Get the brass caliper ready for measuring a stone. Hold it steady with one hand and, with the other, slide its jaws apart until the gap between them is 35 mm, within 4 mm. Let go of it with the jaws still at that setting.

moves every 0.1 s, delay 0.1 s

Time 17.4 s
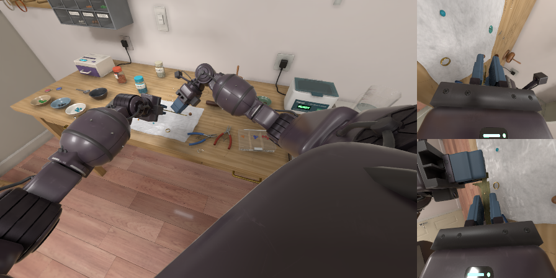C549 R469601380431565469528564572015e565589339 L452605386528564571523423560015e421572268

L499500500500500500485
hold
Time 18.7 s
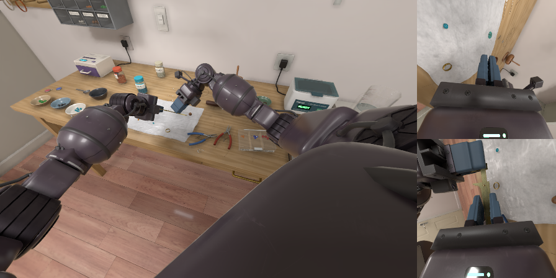C549 R469601380430565469528564571015e565589339 L448605387528564571523423560002e421570269

L494500503
L496500501
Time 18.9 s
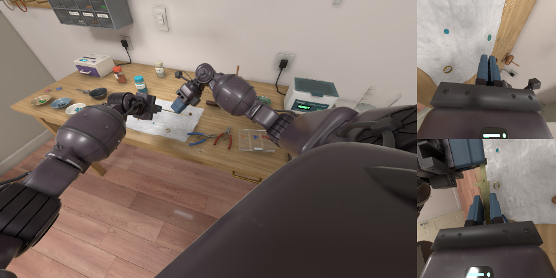C549 R469601380430565469528564571015e565589339 L446605388528564571523423560002e421570270

hold
hold
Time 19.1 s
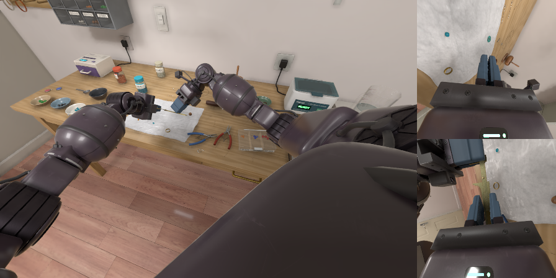C549 R469601380430565469528564571015e565589339 L445605388528564571523423560002e421569270

hold
L499499500500500500534
hold
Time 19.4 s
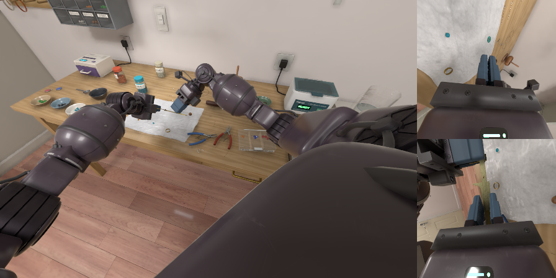C549 R469601380430565469528564571015e565589339 L445605388528564571523423560002e421569270

hold
L500500500
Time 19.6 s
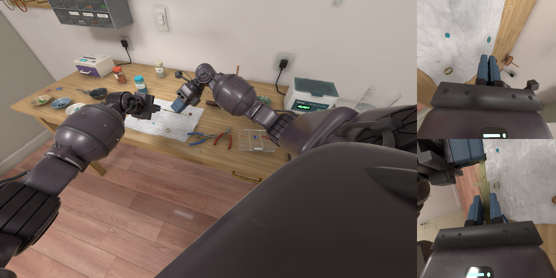C549 R469601380430564469528564571015e565589339 L445605389528564571523424560002e421569270

hold
hold
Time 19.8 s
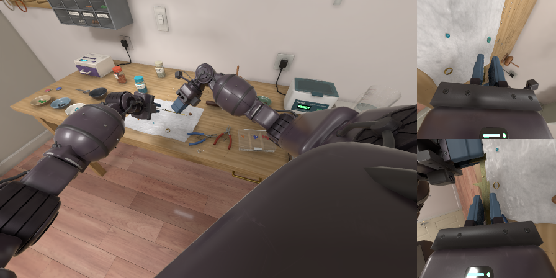C549 R469601380430565469528564571015e565589339 L445605389528564571523423560021e421569270

hold
hold
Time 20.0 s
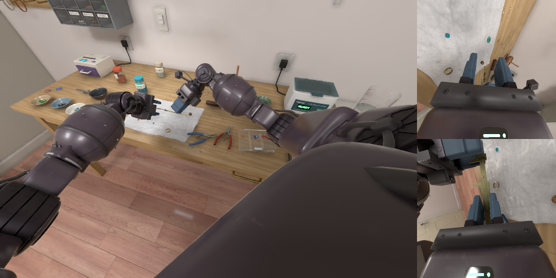C549 R469601380430565469528564571015e565589339 L445605389528564571523423560036e421569270

L499497496
L496491489
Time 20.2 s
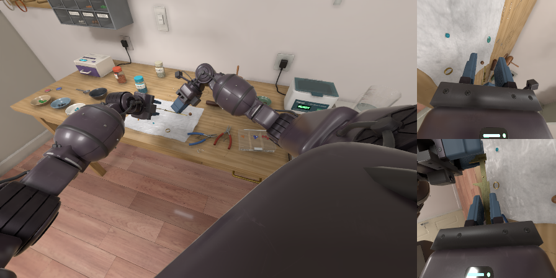C549 R469601380430565469528564571015e565589339 L445605388528564571523423560036e421569270

R498500501503500500500 L492483481
R496501502507499498500 L489475473
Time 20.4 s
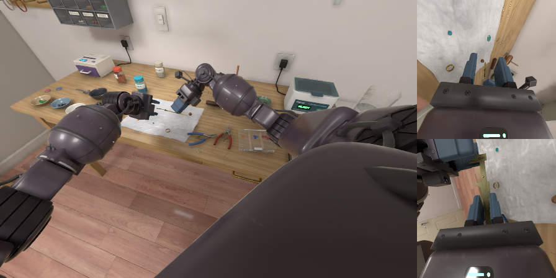C549 R469601380430565469528564571015e565589339 L444602385528564571523423560036e418570268

R493502505511498496500 L488471468e463500475
R489503509515498495500 L487471467
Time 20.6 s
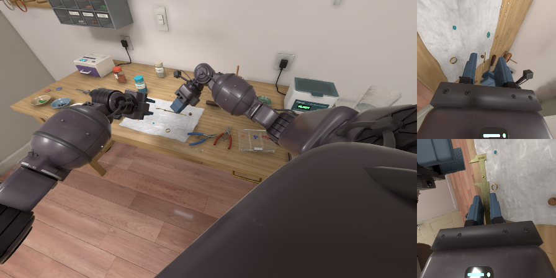C549 R468602381432568473529559576015e564588339 L441596379528564571523423560036e411571263

R485507512517498494500 L488474470
R483511513518498494500 L490479475
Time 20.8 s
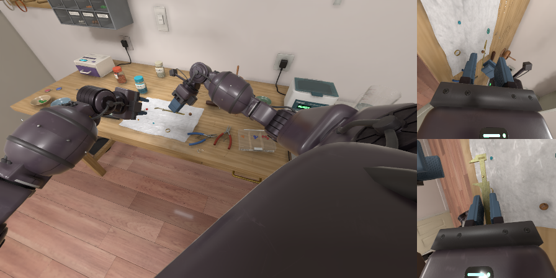C549 R466603383435573480529549582015e563587341 L439590373528564571523423560036e404571258

R483515513518498494500 L493484482
R485519512518498494500 L496489489
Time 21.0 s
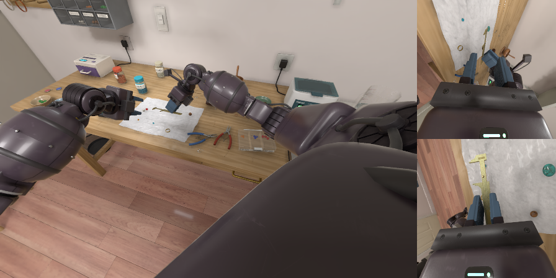C549 R462606386439578489530536588015e560585343 L437586368528564571523423560036e399570254

R489521510518498494500 L498494494
R492522508518498494500
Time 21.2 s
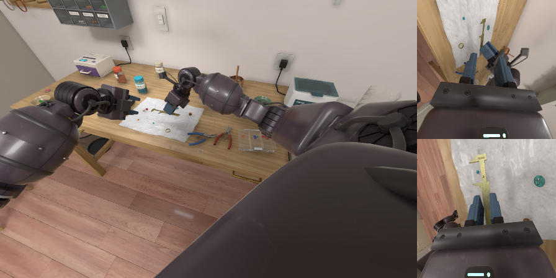C549 R459610388443582498530523593015e557584343 L436584366528564571523423560036e397570252

R495521506516498495500 L500499500
R497520504512499497500
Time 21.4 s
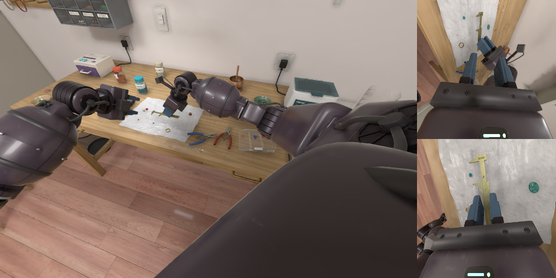C549 R457615390446584508529509595015e556585343 L436584365528564571523423560036e396570252

R498517503507500498500e497507494
R499514501
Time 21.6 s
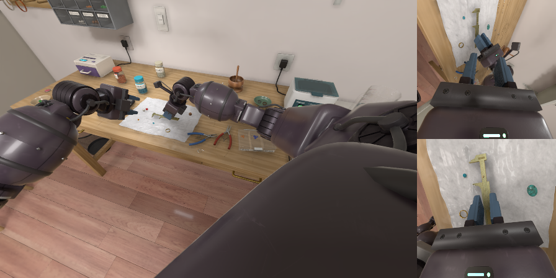C549 R457619390448584514528501596015e556586343 L436584365528564571523423560036e396570252

R499509500
R501506500
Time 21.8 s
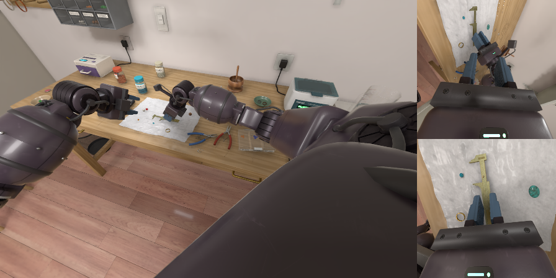C549 R457622391449584515528500596015e555587341 L436584365528564571523423560036e396570252

R500503500
R500502500
